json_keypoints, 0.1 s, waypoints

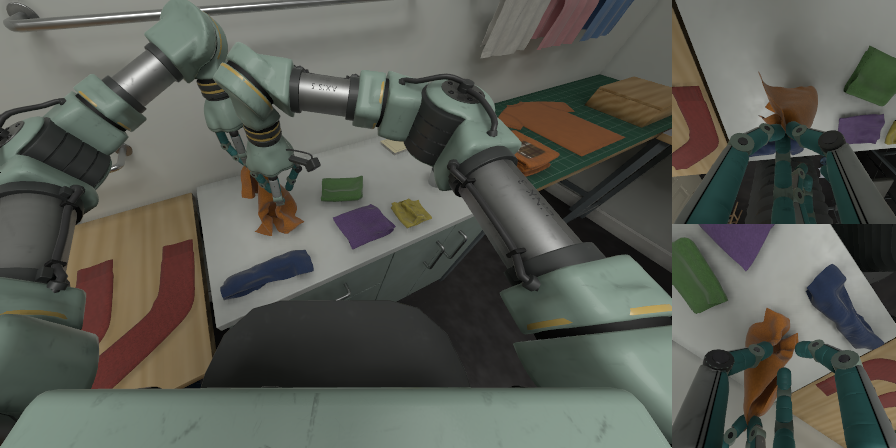R 486 131 609, 12 4 -99, -64 77 -5, 30, tips 0 -23 147, 20 12 147, -20 12 147. L 570 220 633, -2 -6 -100, 78 -63 2, 0, tips 0 11 148, 5 -4 147, -5 -4 148. Base. Head 0 52. Camera 103 2 972, 62 0 -79, 0 -100 0
{"right": {"points": [470.7, 126.7, 727.7, 501.7, 111.8, 610.0, 469.4, 150.5, 607.4], "thumb": [0.0, -23.0, 146.7], "index": [20.1, 11.5, 146.9], "middle": [-20.3, 12.0, 147.1]}, "left": {"points": [572.5, 226.9, 753.2, 578.0, 213.9, 633.6, 562.2, 226.6, 633.2], "thumb": [0.0, 10.8, 148.1], "index": [5.1, -4.4, 147.1], "middle": [-5.2, -4.5, 148.1]}, "base": [0.0, 0.0, 0.000], "head": [-0.002, 0.902]}

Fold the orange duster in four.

{"right": {"points": [469.2, 120.4, 731.3, 500.3, 106.1, 613.5, 468.1, 144.8, 611.1], "thumb": [0.0, -22.8, 146.6], "index": [20.5, 11.8, 146.5], "middle": [-20.1, 12.0, 147.1]}, "left": {"points": [568.3, 221.8, 765.0, 582.4, 208.6, 645.2, 552.3, 229.2, 644.9], "thumb": [0.0, -9.9, 136.3], "index": [-16.5, 9.8, 131.2], "middle": [16.9, 10.2, 130.7]}, "base": [0.0, 0.0, -0.001], "head": [-0.007, 0.901]}
